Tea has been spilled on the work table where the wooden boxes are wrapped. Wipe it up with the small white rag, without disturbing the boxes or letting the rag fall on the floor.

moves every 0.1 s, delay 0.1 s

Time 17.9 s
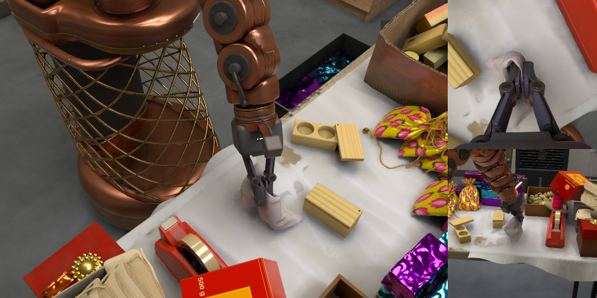C550 R518645345513586451403500475002e483551412

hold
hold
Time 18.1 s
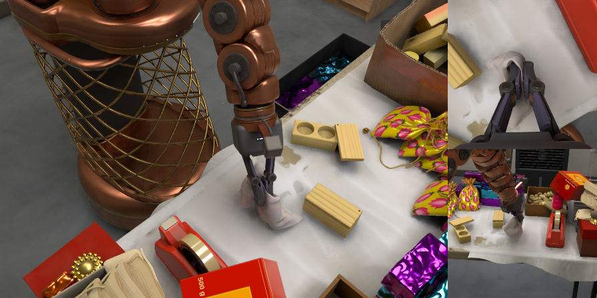C550 R518645345513586451403500475002e483551412

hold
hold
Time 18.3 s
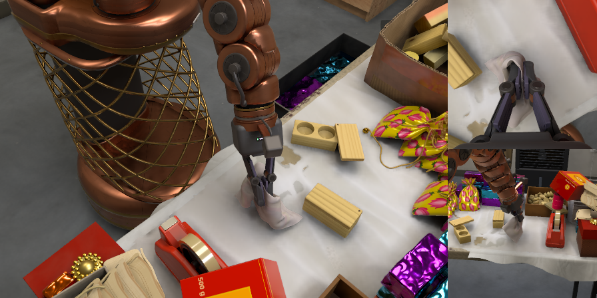C550 R518645345513586451403500475002e483551412

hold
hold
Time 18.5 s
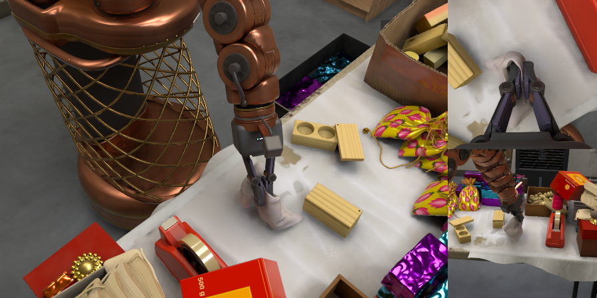C550 R518645345513586451403500475002e483551412

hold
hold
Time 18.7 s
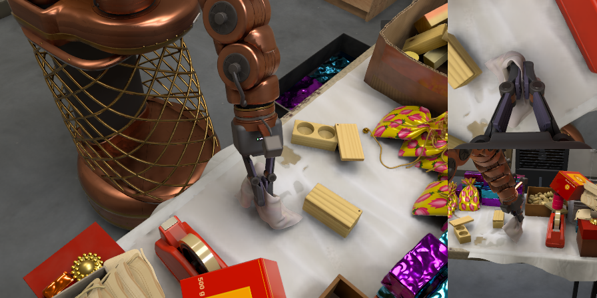C550 R518645345513586451403500475002e483551412

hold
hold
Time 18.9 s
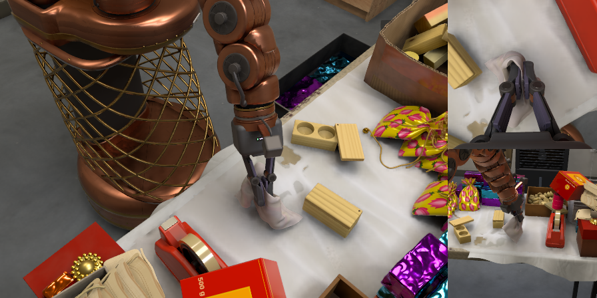C550 R518645345513586451403500475002e483551412

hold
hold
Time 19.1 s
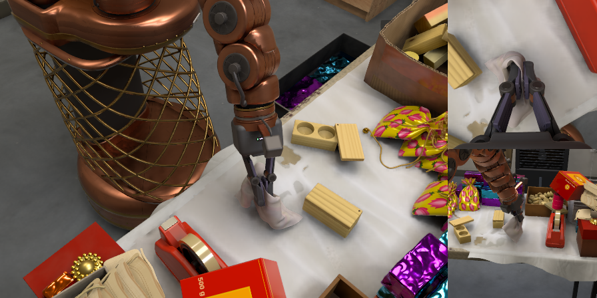C550 R518645345513586451403500475002e483551412

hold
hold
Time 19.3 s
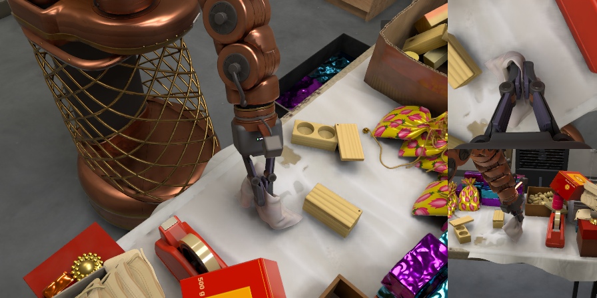C550 R518645345513586451403500475002e483551412

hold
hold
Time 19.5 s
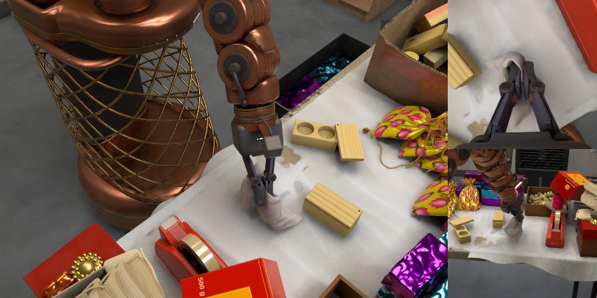C550 R518645345513586451403500475002e483551412

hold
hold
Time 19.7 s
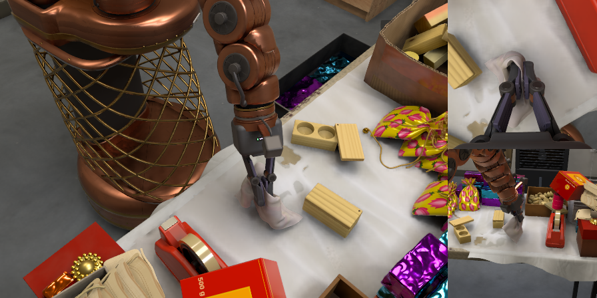C550 R518645345513586451403500475002e483551412

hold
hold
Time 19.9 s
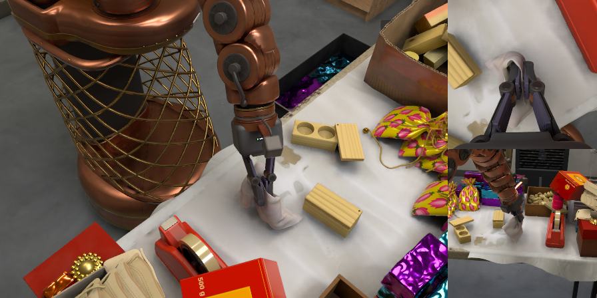C550 R518645345513586451403500475002e483551412

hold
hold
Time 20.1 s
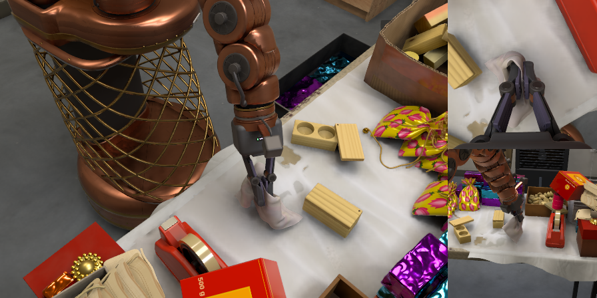C550 R518645345513586451403500475002e483551412

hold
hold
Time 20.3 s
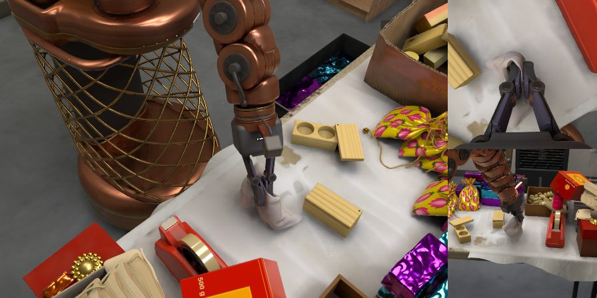C550 R518645345513586451403500475002e483551412

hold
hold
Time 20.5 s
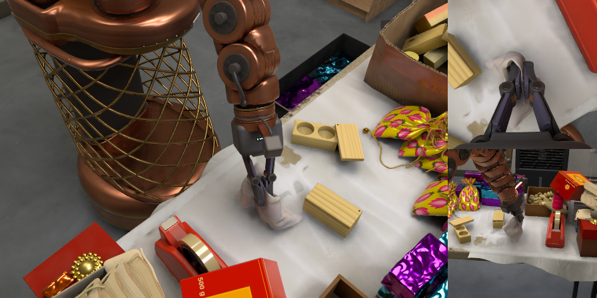C550 R518645345513586451403500475002e483551412

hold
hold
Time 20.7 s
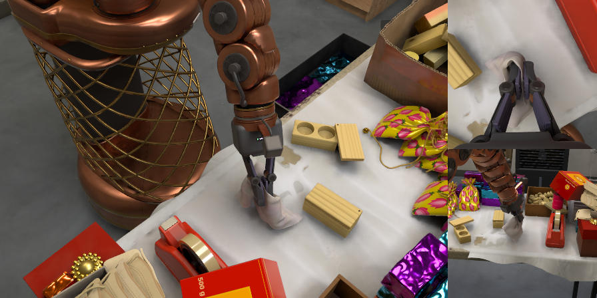C550 R518645345513586451403500475002e483551412

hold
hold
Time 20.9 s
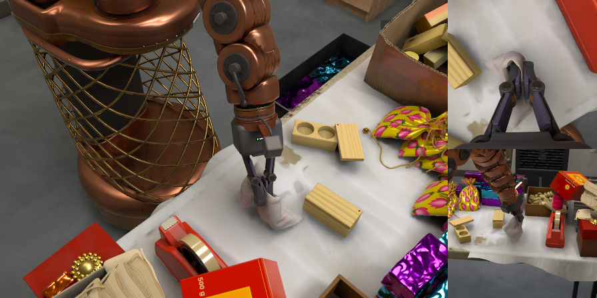C550 R518645345513586451403500475002e483551412

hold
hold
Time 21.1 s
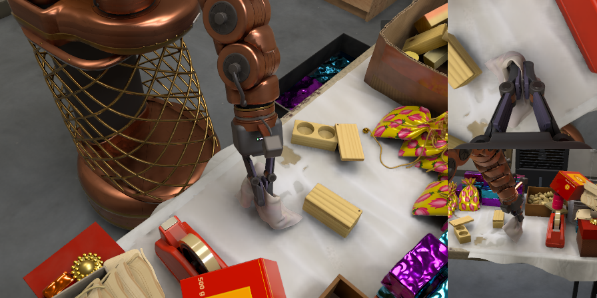C550 R518645345513586451403500475002e483551412

R501504513501497500500
R503509527501494500500
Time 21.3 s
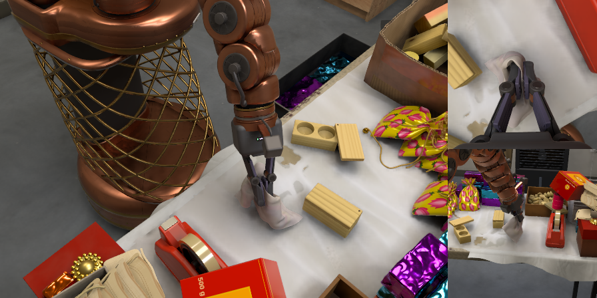C550 R518646347513586451404500474002e483550413

R505511535501492500500
R506511535501491500500
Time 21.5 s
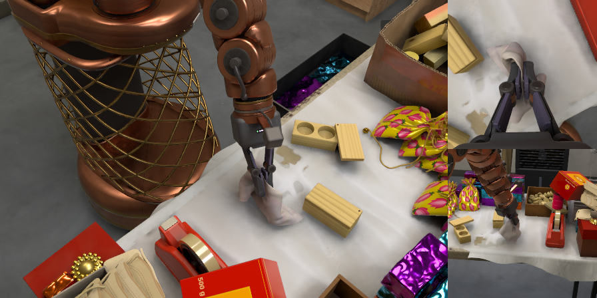C550 R519648355516586452405500468002e485549417

R505512537502491500500
R505511536502491500500
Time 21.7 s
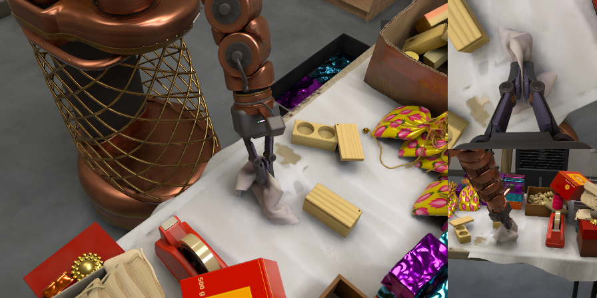C550 R520651363519586453407500462002e486548421

R505512537502491500500
R505512536502491500500
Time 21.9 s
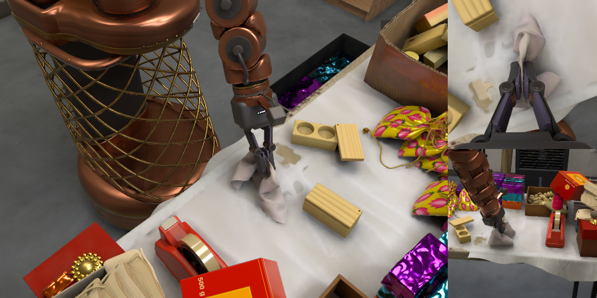C550 R521653370521587455410499456002e489548426

R506512537502491500500
R506511536502491500500
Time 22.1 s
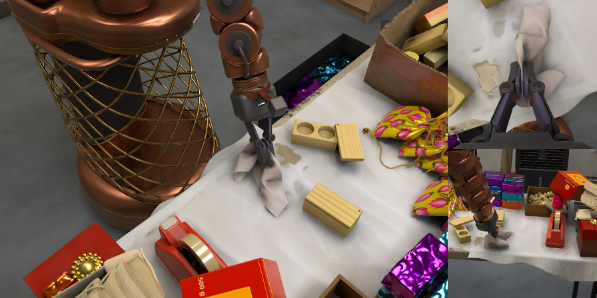C550 R522656378524587457413499451002e492548431

R505512536502491500500
R505510532501491500500
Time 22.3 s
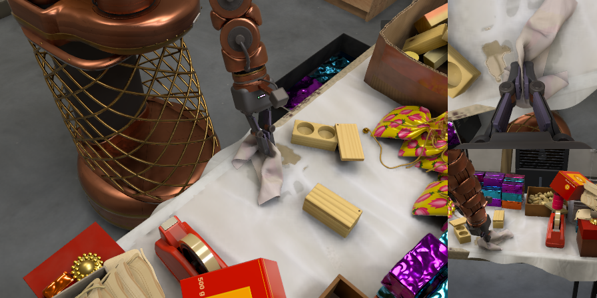C550 R523658386526588459416500445002e495549436

R508507520501494500500
R511505505501497500500
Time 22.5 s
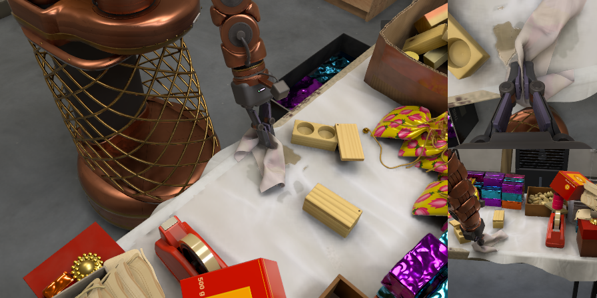C550 R524660391528588461419499441002e498550440

R517502488500498499500
R521500477
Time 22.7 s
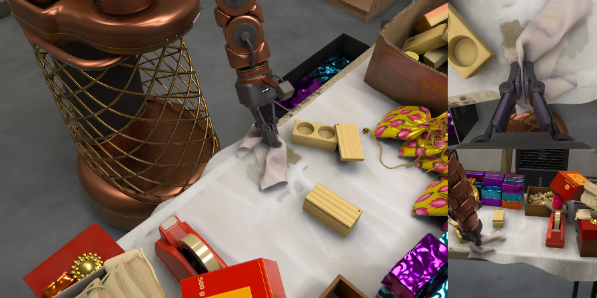C550 R528660389529588461420500440002e498551437

R524501473499500499500
R529500475
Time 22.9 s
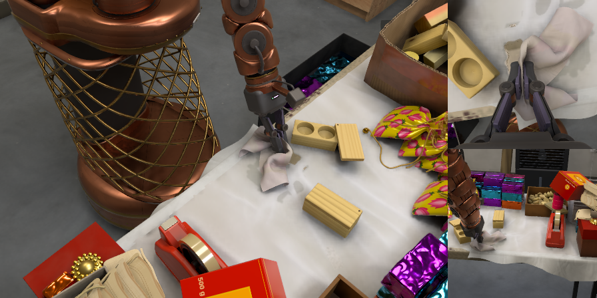C550 R533660383529588462420500440002e497552430

R531500478498500499500
R532500480
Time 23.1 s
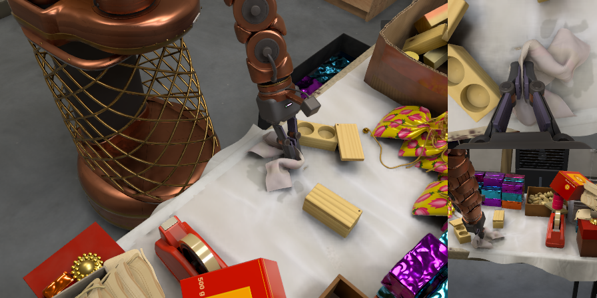C550 R539660378529587461420500440002e497554425

R526500489
R516500497
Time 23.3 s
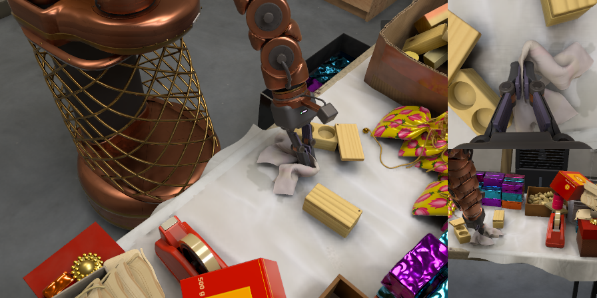C550 R544661375529587461420500441002e499557423

R500500507
R484500513
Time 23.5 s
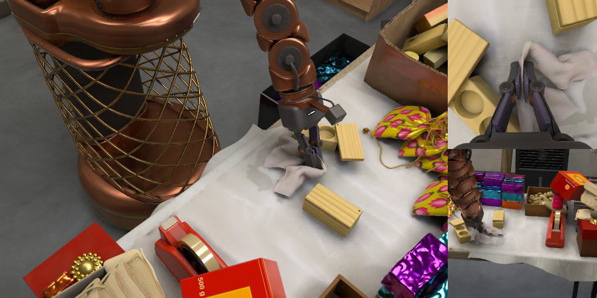C550 R545660376530587460420500440002e501556425

R470500514
R467501514
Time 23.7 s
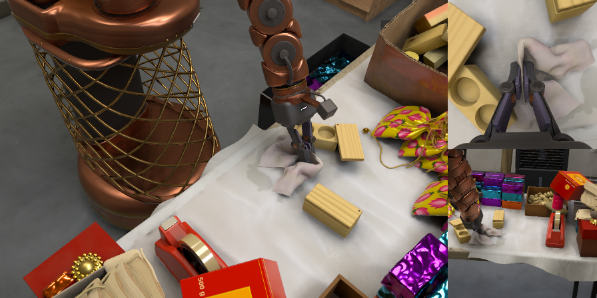C550 R539660379530586459420499440002e500554429

R471502521502500501500
R477501528502500501500
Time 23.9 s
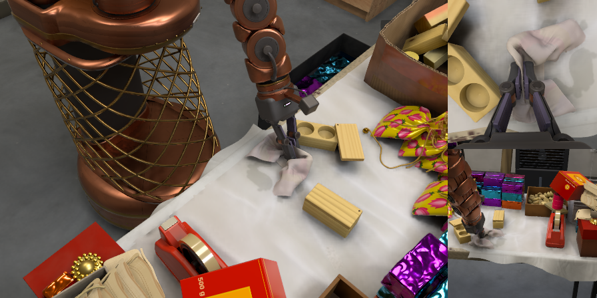C550 R532660383530587460420500440002e500553434

R480501531503500501500e496493521
R482501528e494493517
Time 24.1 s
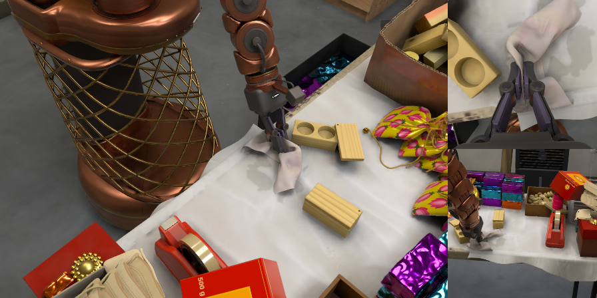C550 R528660389529587460420500441002e500552440

R490501517e494495507
R498501502e496498496
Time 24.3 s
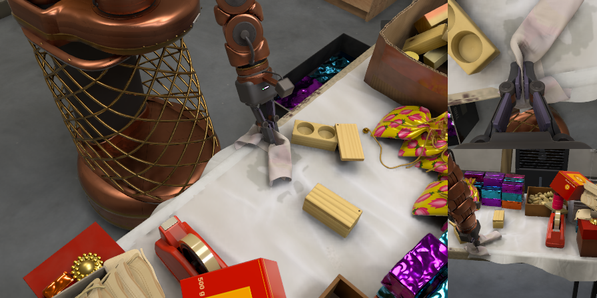C550 R525660394529587461420500441002e499551443

R508501485
R516500473499500499500
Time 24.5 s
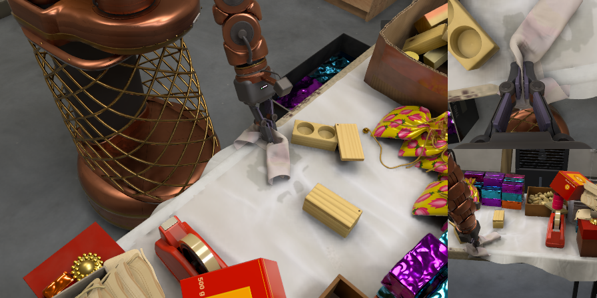C550 R526660391528588462420500440002e498551438

R520500468
R522500469
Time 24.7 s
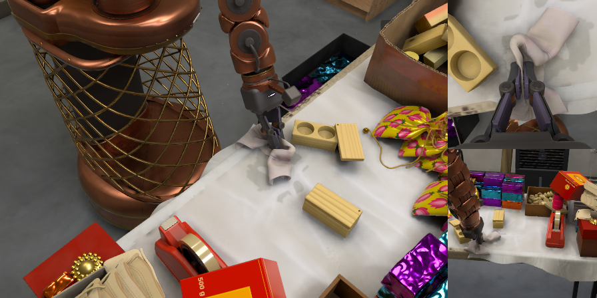C550 R530660384529588462420500440002e496552432

R525501472498499499500
R527499474
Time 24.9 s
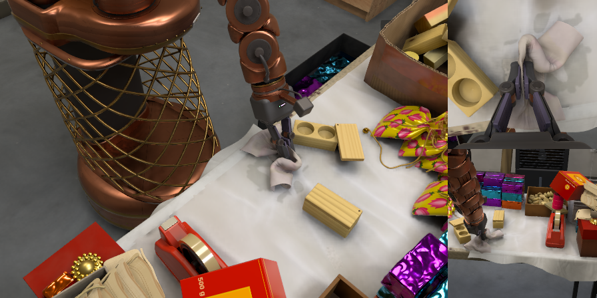C550 R535660378530587461420501440002e495554425

R522497478
R514493479
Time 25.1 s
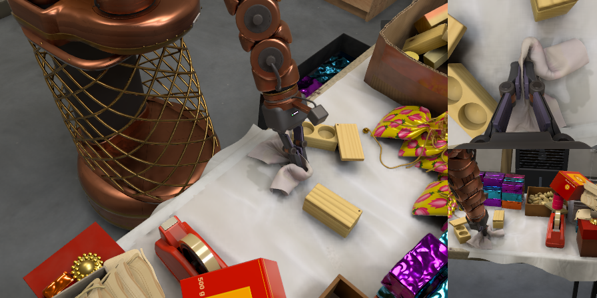C550 R539660374530587461420500440002e495555423

R497485479
R483476475498501499500
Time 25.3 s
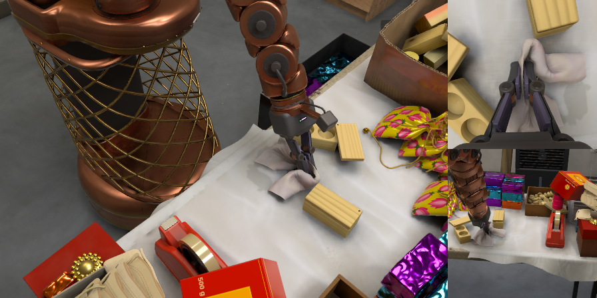C550 R540657368530587461420500440002e491557418

R473476474499502500500
R472480474500504500500
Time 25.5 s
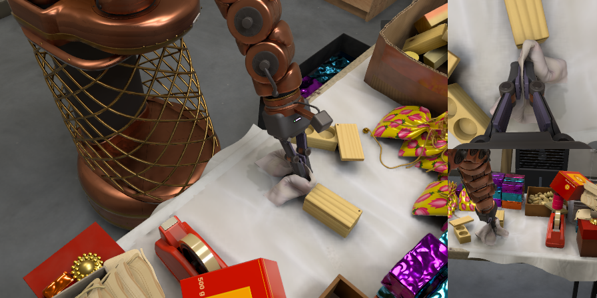C550 R535652362530586459419500441002e483554415

R474485475500510500500
R476489476500515501500
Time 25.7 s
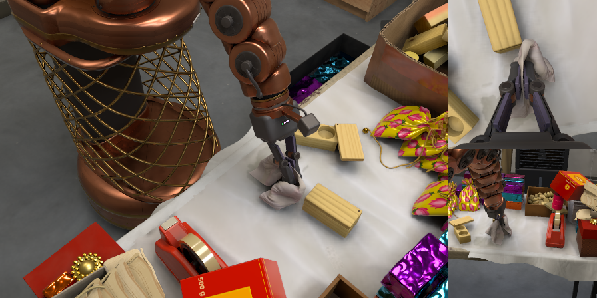C550 R529648357528586458416501446002e478553413

R477493477500518501500
R477496478499519500500
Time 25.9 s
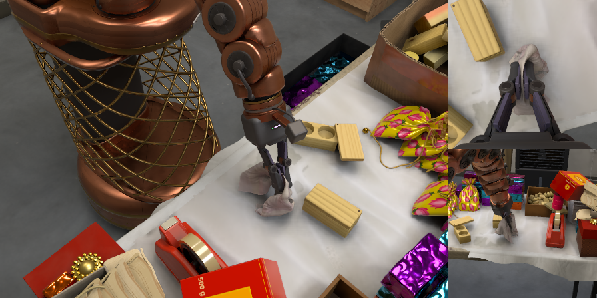C550 R524646351522587455409501458002e478552413

R480498481499516500500
R484499485500513501500
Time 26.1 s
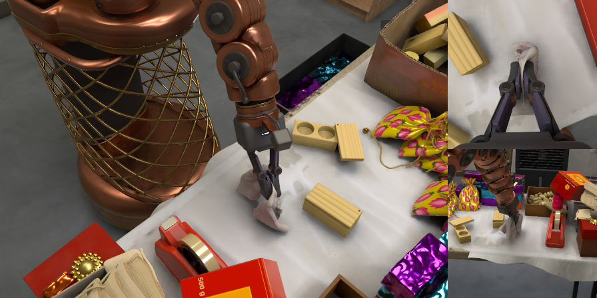C550 R519646347516586452405501469002e479552412

R491499491
hold
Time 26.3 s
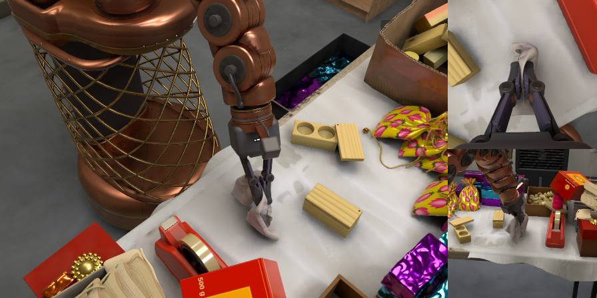C550 R517646345513586452403500475002e479552411

R501499499499501500500
R501499500
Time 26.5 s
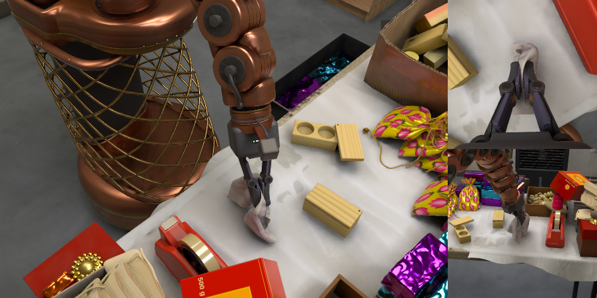C550 R517646345512586451403500475002e480552411

hold
hold
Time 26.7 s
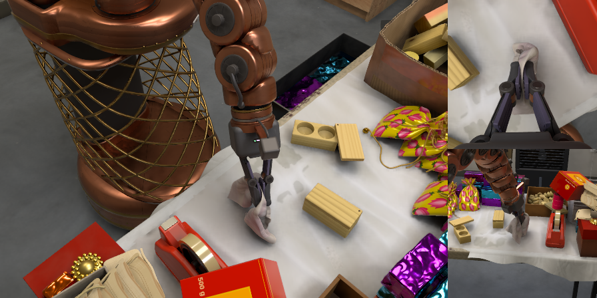C550 R517645345512586451403500476002e480552411

hold
hold
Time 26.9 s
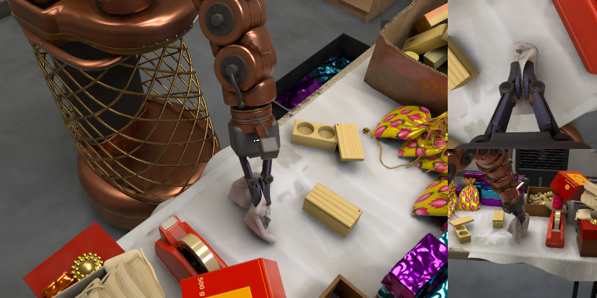C550 R517645345512586451403500475002e480552411

hold
hold
